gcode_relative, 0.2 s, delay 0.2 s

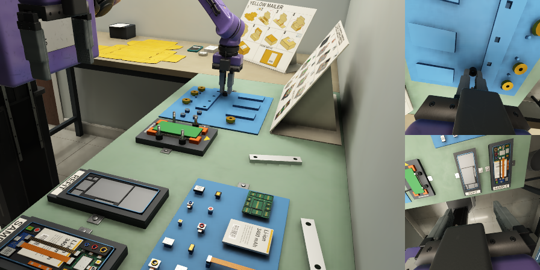R 381 -272 259, 0 0 -100, 0 -100 0, 94. L 490 364 27, 1 0 -100, -100 -1 -1, 16. Base. Camera 768 -700 411, -28 84 -46, 94 34 4

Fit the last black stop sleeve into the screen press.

T2 G91 G1 X-9.1 Y-40.8 Z9.6 A0.0 B0.0 C0.0 S0.0
